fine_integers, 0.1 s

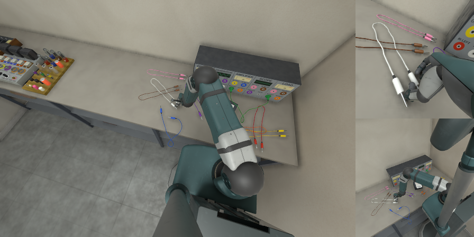R 533 342 856, -11 37 -92, 99 5 -10, 15, tips 17 26 106, 17 68 108, 6 43 74. Base. Camera -2 189 1778, 40 11 -91, 26 -96 0
53344,34194,85614,-19377,-19954,-2741,1509,1741,2554,10635,1708,6802,10789,576,4324,7376,0,0,0

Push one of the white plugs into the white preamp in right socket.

53369,34223,84965,-19404,-19967,-2780,1503,1747,2546,10636,1744,6819,10752,571,4335,7400,0,0,1
